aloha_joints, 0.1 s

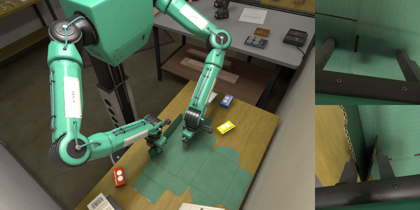R joints 62 42 -115 111 49 -61 -5, 385 -194 914, 1 -1 -100, 100 0 1, 31. L joints 65 6 -116 76 69 -58 83, 490 -28 875, 0 0 -100, 2 -100 0, 110. Torso joints 907. Base. Camera 758 -548 1843, -45 48 -76, 79 61 -8
[1.128, 0.111, -2.032, 1.327, 1.205, -1.006, 1.445, 1.00, 1.081, 0.737, -2.008, 1.945, 0.851, -1.073, -0.084, 0.28, 0.907, 0.000, 0.000, 0.000]

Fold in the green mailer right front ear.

[1.114, 0.109, -2.035, 1.307, 1.204, -0.989, 1.427, 1.00, 1.137, 0.755, -2.004, 1.976, 0.906, -1.092, -0.084, 0.54, 0.907, 0.000, 0.000, 0.000]
